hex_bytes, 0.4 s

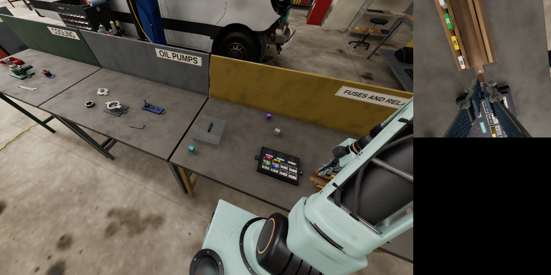R 513 576 229, 1 100 0, -39 0 -92, 7. Base. Camera 677, 0 81 58, 100 0 0

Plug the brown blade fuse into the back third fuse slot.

30678A863800800800FFF800800800
